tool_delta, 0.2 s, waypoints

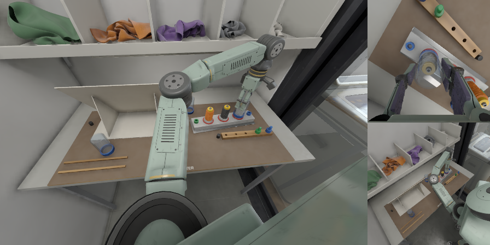R 296 379 484, 0 100 0, -70 0 -72, 52. Base. Head -24 47. Camera 1306, 0 73 68, 100 0 0

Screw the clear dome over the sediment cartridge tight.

R499500501500500554494 B500500500
